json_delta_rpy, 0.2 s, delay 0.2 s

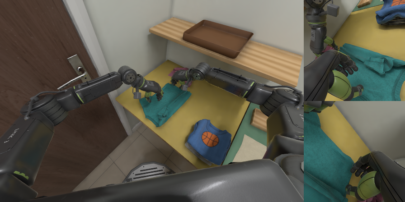R 583 -252 67, 18 -17 -97, 76 65 2, 29, tips 15 25 125, 21 69 125, 4 68 125, -13 69 121, -27 71 109. L 472 -82 94, -1 -6 -100, -12 99 -5, 34, tips 15 -22 124, 21 -71 125, 4 -71 125, -13 -72 122, -28 -73 109. Base. Head -8 54. Camera 96 -13 604, 58 -9 -81, -15 -99 0

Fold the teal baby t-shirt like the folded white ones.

{"right": {"position": {"x": 3.5, "y": 4.1, "z": 0.7}, "rotation": {"roll": 2.3, "pitch": -0.8, "yaw": 0.4}}, "left": {"position": {"x": 4.3, "y": 4.1, "z": -0.1}, "rotation": {"roll": -0.3, "pitch": 0.5, "yaw": 7.9}}}
